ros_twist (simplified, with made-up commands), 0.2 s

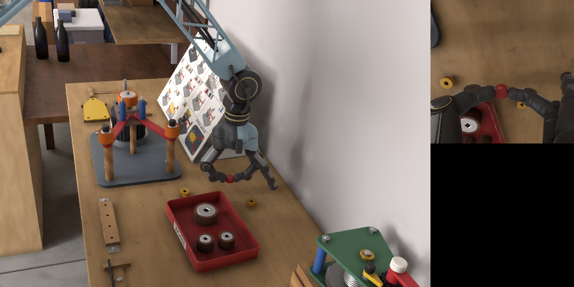R 663 -380 882, 0 -1 -100, 65 -76 0, 19, tips 0 -23 157, 30 110 169, 0 19 159, -30 109 169. Camera -220 -833 1572, 75 43 -51, 53 -84 7

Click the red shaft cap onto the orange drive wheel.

twist: {linear: {x: 0.009, y: 0.065, z: 0.238}, angular: {x: 0.00, y: 0.00, z: 0.00}}
gripper: {position: 0.004}
thumb: {thumb_x: 0.000, thumb_y: 0.000, thumb_z: 0.000}
index: {index_x: 0.000, index_y: -0.021, index_z: 0.016}
middle: {middle_x: 0.000, middle_y: 0.000, middle_z: 0.000}
ring: {ring_x: 0.000, ring_y: -0.029, ring_z: 0.019}
